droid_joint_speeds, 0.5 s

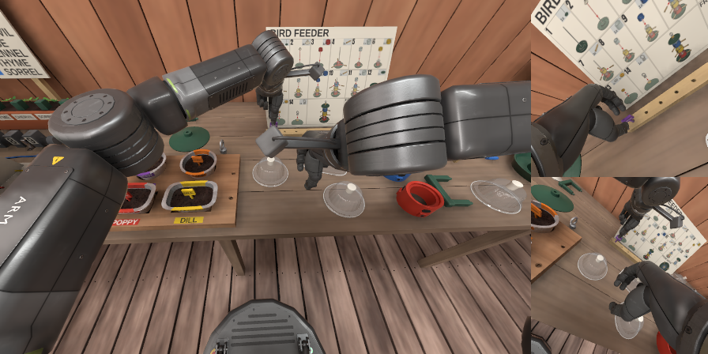R joints 124 41 -87 136 76 -93 95, 412 -104 110, 4 0 -100, 100 -1 4, 32, tips 15 23 124, 24 70 125, 7 71 125, -10 40 66, -21 39 59. L joints 109 -1 -88 54 66 -74 54, 684 -56 74, -1 0 -100, -100 6 1, 21, tips 15 -29 124, 24 -65 125, 6 -65 125, -10 -41 66, -21 -39 59. Torso joints 162. Base. Camera 176 -5 395, 63 -3 -77, -4 -100 1

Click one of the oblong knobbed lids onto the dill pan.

[0.00, 0.00, 0.00, 0.00, 0.00, 0.00, 0.00, 0.66, 0.000, 0.000, 0.000, 0.000, 0.000, 0.000, 0.000, 0.000, 0.000, 0.000, 0.000, 0.000, 0.000, 0.000, 0.000, -0.05, 0.01, -0.01, 0.02, -0.04, 0.03, 0.03, 0.82, 0.000, 0.000, 0.000, 0.000, 0.000, 0.000, 0.000, 0.001, 0.000, 0.000, 0.002, 0.001, 0.000, -0.001, 0.001, 0.000, 0.000, 0.000, 0.000]
